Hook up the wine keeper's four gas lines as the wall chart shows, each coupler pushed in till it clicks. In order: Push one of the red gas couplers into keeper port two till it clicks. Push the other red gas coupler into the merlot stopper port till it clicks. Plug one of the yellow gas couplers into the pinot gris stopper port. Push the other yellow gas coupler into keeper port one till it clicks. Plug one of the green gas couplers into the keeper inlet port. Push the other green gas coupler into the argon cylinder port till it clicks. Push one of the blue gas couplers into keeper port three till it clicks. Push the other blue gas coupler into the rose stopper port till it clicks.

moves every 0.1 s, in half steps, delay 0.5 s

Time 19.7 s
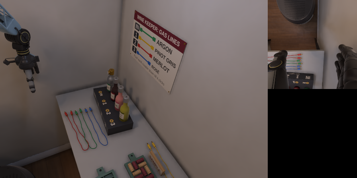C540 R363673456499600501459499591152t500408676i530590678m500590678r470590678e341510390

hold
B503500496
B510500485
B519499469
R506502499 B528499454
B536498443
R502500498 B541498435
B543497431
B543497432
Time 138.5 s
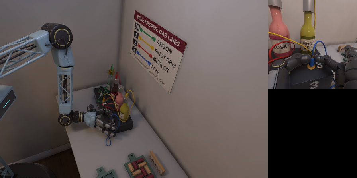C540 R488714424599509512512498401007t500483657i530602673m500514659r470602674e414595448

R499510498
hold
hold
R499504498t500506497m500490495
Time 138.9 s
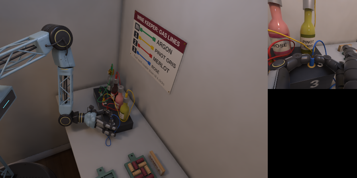C540 R488715424599509512512498401007t500483657i530600675m500514659r470600675e414597448

R499500498t500501500m500499500
Rt500499500m500501500
R502500499
R502500499t500499499
Rm500500499
Rt500495500i500502499m500505500r500502499
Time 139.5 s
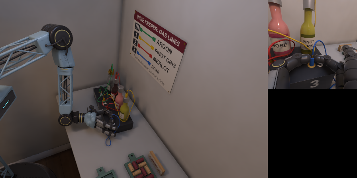C540 R488715424599510512512498401008t500483657i530600675m500514659r470600675e414596448

Rt500492500i500513492m500508500r500513492
Rt500491501i500514491r500514491
Rt500496501i500513491m500504501r500513491
R498500499t500500501i500512491m500501501r500512491
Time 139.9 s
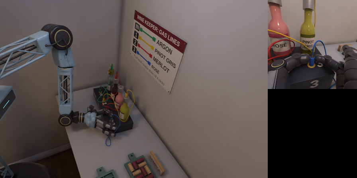C540 R488715424599510512512498401011t500481657i530600675m500516659r470600675e414596448

R485496498t500498500i500511491m500503500r500511491
R466492497t500495500i500509493m500506500r500509493
R443488495501502502500t500491501i500505495m500510500e484484509
R425486492499504504500t500489503m500511503r500503498e478478510
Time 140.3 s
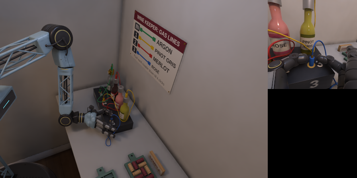C540 R488715424599509512512498401026t500473658i530612667m500523659r470612667e414596448

R407484495497512511500t500488509i500501499m500512509e469456509
R394486500495520520500t500487513m500512513e462432504
R400494513494528531500r500502498
R414504520493536541500
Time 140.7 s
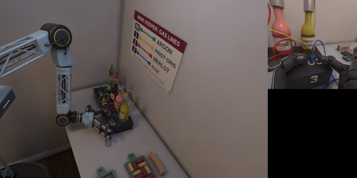C540 R482714424599510512512498401035t500470658i530623658m500528660r470624658e412595449

R432512533496538551500
R448516544498536559500t500497502e504382431
R464516551502528566500t500500499e523388411
R479514560508518573500t500502498e535396395
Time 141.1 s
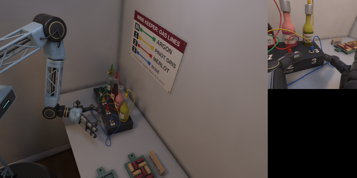C540 R462711424597523499500496400064t500456669i530625657m500543672r470623659e405582450

R487506564513514569500e538416398
R492498560515518560500e541442408
R496498553513522548500
R500500544513522540500
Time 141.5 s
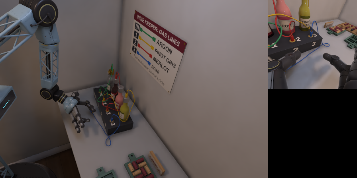C540 R449715433575562476478489403068t500452673i530624657m500544673r470623659e404560438

R500510531510516528500
R503518520507510519500
R503520510503504512500
hold
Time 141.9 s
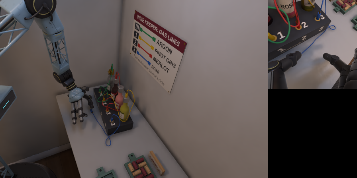C540 R446716444544586475470488405066t500454672i530624657m500544673r470623659e411548422

hold
hold
R501502502
R507516502
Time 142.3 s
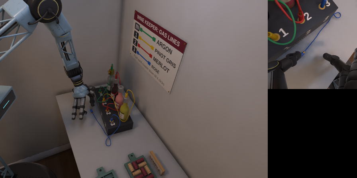C540 R446719448532591476465487407066t500454672i530624657m500544673r470623659e418550416

R511532503
R514544504
R512542505
R504534501
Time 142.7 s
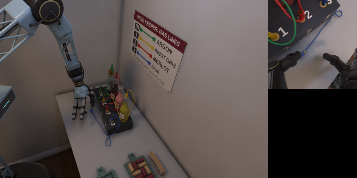C540 R446719448531592476466487407066t500454672i530624657m500544673r470623659e419550416

R502526499
R500518500
R500512500
R491506496503504503500
